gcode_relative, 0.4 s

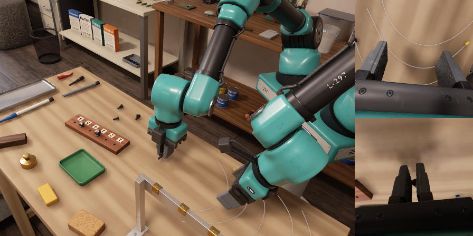R 679 142 37, 3 2 -100, -60 80 0, 11. L 571 341 77, 32 -39 -86, -77 -64 0, 77. Camera 856 698 599, -27 -75 -61, -95 30 6

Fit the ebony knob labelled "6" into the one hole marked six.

T1 G91 G1 X0.3 Y0.3 Z5.8 A0.0 B0.0 C0.0 S0.0
